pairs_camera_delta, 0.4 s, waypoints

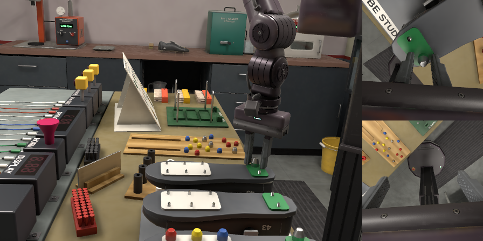R 231 -522 1271, -5 95 32, 58 -23 78, 110. L 169 91 809, -5 95 32, -83 -22 51, 27. Base. Camera 487, 5 -95 -32

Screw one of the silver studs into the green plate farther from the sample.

R: position x=-1 y=+0 z=+0 rotation rx=+0.0 ry=+0.0 rz=-0.1 | L: position x=-1 y=+1 z=-1 rotation rx=+2.2 ry=-33.1 rz=-11.2 | base forward=+0 left=+0 turn_left=+0.0
